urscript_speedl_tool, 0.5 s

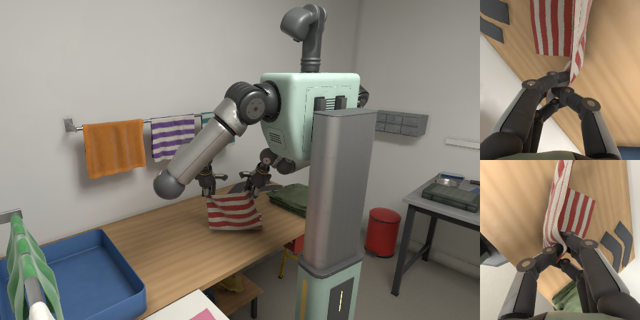R 52 564 1251, -31 90 32, -27 -40 88, 0, tips 0 -3 144, 23 -4 145, 0 9 149, -23 -12 139. L -146 565 1262, 1 90 44, -12 44 -89, 0, tips 0 -5 140, 23 7 142, 0 -14 151, -23 11 139. Base. Camera 1550, 0 30 95, 100 -1 0

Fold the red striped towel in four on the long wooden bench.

speedl(in_tool([0.009, -0.037, 0.016, 0.08, -0.01, 0.01]), a=5) # right
rq_move(255) # right
set_thumb([0.000, 0.000, 0.000]) # right
set_index([0.000, 0.000, 0.000]) # right
set_middle([0.000, 0.000, 0.000]) # right
set_ring([0.000, 0.000, 0.000]) # right
speedl(in_tool([0.001, 0.039, 0.010, -0.07, 0.03, 0.01]), a=5) # left
rq_move(254) # left
set_thumb([0.000, 0.000, 0.000]) # left
set_index([0.000, 0.000, 0.000]) # left
set_middle([0.000, 0.000, 0.000]) # left
set_ring([0.000, 0.000, 0.000]) # left
set_base([0.000, 0.000, 0.000])
